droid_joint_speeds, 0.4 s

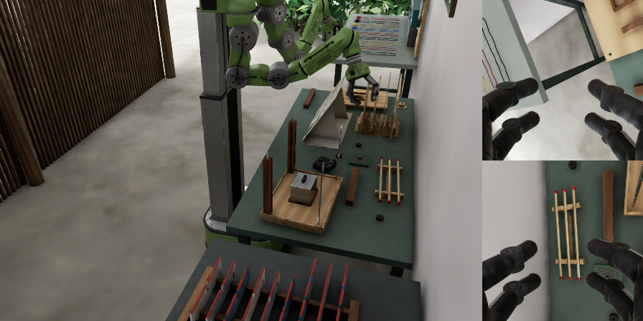R joints -12 -10 87 50 108 132 -43, 581 -185 368, 40 -30 -87, -91 0 -42, 46, tips 18 -31 146, 18 31 146, -18 31 146, -18 -31 146. L joints 62 26 4 117 121 147 120, 327 666 354, 27 51 -82, -39 -72 -57, 46, tips 19 31 147, 18 -31 147, -18 -31 147, -18 31 147. Torso joints 736. Base. Camera 648 -1805 1085, -30 79 -54, 94 33 -4

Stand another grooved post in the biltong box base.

[0.01, 0.07, -0.30, -0.09, 0.11, -0.13, 0.09, 0.64, 0.000, 0.000, 0.000, 0.000, 0.000, 0.000, 0.000, 0.000, 0.000, 0.000, 0.000, 0.000, 0.00, 0.00, 0.00, 0.00, 0.00, 0.00, 0.00, 0.63, 0.000, 0.000, 0.000, 0.000, 0.000, 0.000, 0.000, 0.000, 0.000, 0.000, 0.000, 0.000, 0.000, 0.000, 0.000, 0.000]
